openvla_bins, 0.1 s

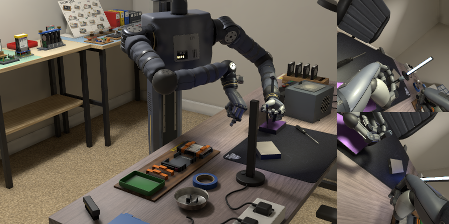R 253 44 1893, -35 92 16, 70 38 -61, 0, tips 21 44 81, 17 48 125, 6 44 75, -10 40 66, -23 39 60. L 402 8 1934, -70 37 -61, -71 -31 63, 0, tips 19 -37 106, 21 -54 108, 6 -45 62, -10 -43 56, -22 -42 51. Base. Camera 798, -1 -93 -36

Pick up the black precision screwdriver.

128 128 128 128 128 128 0 128 128 128 128 128 128 128 128 128 128 128 128 128 128 128 128 128 128 128 128 128 1 128 128 128 128 128 128 128 128 128 128 128 128 128 128 128 128 128 128
